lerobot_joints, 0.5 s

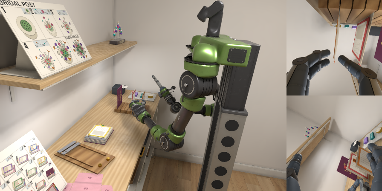R joints -10 -49 139 -146 -53 -93, 317 -355 292, 58 -80 17, -35 -43 -83, 126, tips 0 -81 142, 12 79 143, -12 79 143. L joints -49 13 85 29 -13 -123, 437 -358 141, -9 -99 -9, 100 -9 2, 17, tips 0 17 146, 12 -17 147, -12 -17 146. Torso joints 564. Base. Camera 155 1094 760, 17 -92 -36, -98 -20 6
{"right_j1.pos": -9.7, "right_j2.pos": -49.2, "right_j3.pos": 139.4, "right_j4.pos": -146.5, "right_j5.pos": -52.7, "right_j6.pos": -92.5, "right_grip.pos": 100, "right_thumb_x.pos": 0.0, "right_thumb_y.pos": -80.8, "right_thumb_z.pos": 142.1, "right_index_x.pos": 11.5, "right_index_y.pos": 79.2, "right_index_z.pos": 143.1, "right_middle_x.pos": -11.5, "right_middle_y.pos": 79.3, "right_middle_z.pos": 143.5, "left_j1.pos": -48.8, "left_j2.pos": 13.0, "left_j3.pos": 85.2, "left_j4.pos": 28.9, "left_j5.pos": -13.2, "left_j6.pos": -122.7, "left_grip.pos": 14, "left_thumb_x.pos": 0.0, "left_thumb_y.pos": 17.4, "left_thumb_z.pos": 145.7, "left_index_x.pos": 11.5, "left_index_y.pos": -17.2, "left_index_z.pos": 146.6, "left_middle_x.pos": -11.5, "left_middle_y.pos": -17.0, "left_middle_z.pos": 146.4, "t1.pos": 563.6, "forward.pos": 0.0, "left.pos": 0.0, "turn_left.pos": 0.0}

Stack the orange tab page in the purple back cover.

{"right_j1.pos": -9.7, "right_j2.pos": -49.2, "right_j3.pos": 139.4, "right_j4.pos": -146.5, "right_j5.pos": -52.7, "right_j6.pos": -92.5, "right_grip.pos": 100, "right_thumb_x.pos": 0.0, "right_thumb_y.pos": -80.8, "right_thumb_z.pos": 142.1, "right_index_x.pos": 11.5, "right_index_y.pos": 79.3, "right_index_z.pos": 143.0, "right_middle_x.pos": -11.5, "right_middle_y.pos": 79.8, "right_middle_z.pos": 143.4, "left_j1.pos": -52.0, "left_j2.pos": 15.8, "left_j3.pos": 82.3, "left_j4.pos": 9.6, "left_j5.pos": -11.1, "left_j6.pos": -104.1, "left_grip.pos": 10, "left_thumb_x.pos": 0.0, "left_thumb_y.pos": 15.9, "left_thumb_z.pos": 145.9, "left_index_x.pos": 11.5, "left_index_y.pos": -14.7, "left_index_z.pos": 146.9, "left_middle_x.pos": -11.5, "left_middle_y.pos": -14.2, "left_middle_z.pos": 146.7, "t1.pos": 563.6, "forward.pos": 0.0, "left.pos": -0.1, "turn_left.pos": 0.0}
